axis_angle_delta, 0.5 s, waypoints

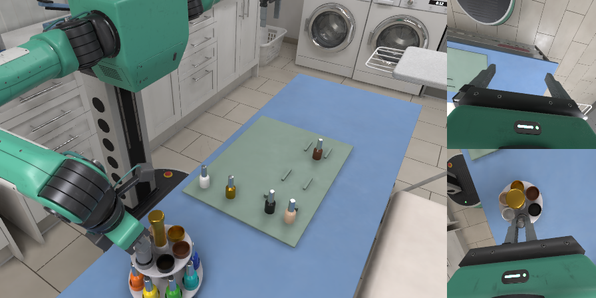R 538 -558 185, 6 37 -93, 99 -16 0, 15. L 338 421 310, 1 0 -100, 0 100 0, 110. Base. Camera 881 -823 721, -41 68 -61, 85 52 1

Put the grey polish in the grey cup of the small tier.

right position: 0.0 0.0 -1.5; rotation: 0.07 -0.89 -0.46 0.1; gripper: 0.0
left position: 0.0 0.0 0.0; rotation: -0.98 -0.18 0.02 0.1
base: 0.0 0.0 0.0
